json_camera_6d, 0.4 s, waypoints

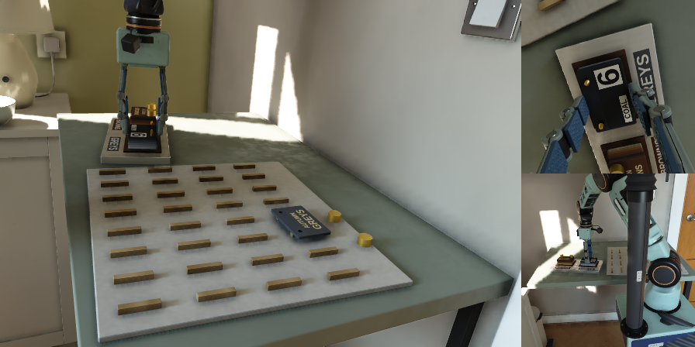R -241 -103 882, -11 92 38, -97 -1 -26, 55. Base. Camera 319, 11 -92 -37
{"arm": {"position": [-0.241, -0.103, 0.882], "rotation": [0.235, 0.391, -0.890, -0.966, -0.010, -0.260], "gripper": 0.055}, "base": [0.000, 0.000, 0.000]}

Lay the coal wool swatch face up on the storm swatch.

{"arm": {"position": [-0.241, -0.102, 0.882], "rotation": [0.235, 0.388, -0.891, -0.966, -0.010, -0.260], "gripper": 0.065}, "base": [0.000, 0.000, 0.000]}
